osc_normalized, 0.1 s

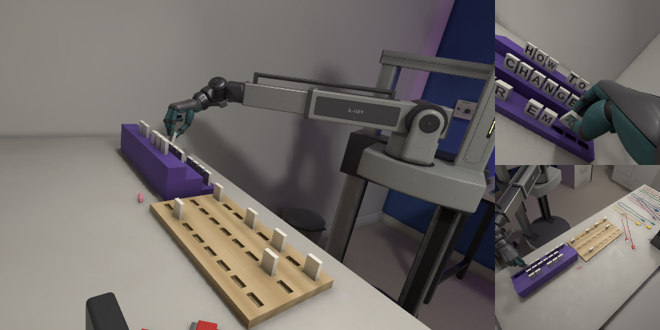R 453 -658 909, 35 0 -94, 88 -34 33, 5, tips 15 37 121, 23 57 122, 6 57 123, -8 28 65, -17 31 57. Base. Camera 1192 92 1200, -81 -49 -33, -56 81 17

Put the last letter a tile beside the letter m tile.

[0.000, 0.002, -0.035, 0.000, 0.000, 0.000, 1.00, 0.000, 0.000, 0.000, 0.000, 0.000, 0.000, 0.000, 0.000, 0.000, 0.000, 0.000, 0.000, 0.000, 0.000, 0.000, 0.000, 0.000, 0.000]
